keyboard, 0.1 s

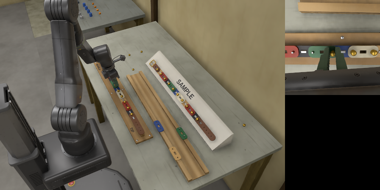R -199 968 1091, 16 98 9, 48 0 -88, 12. Base. Camera 1020, -4 70 71, 100 5 0

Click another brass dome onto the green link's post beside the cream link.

> f4 w1 x12
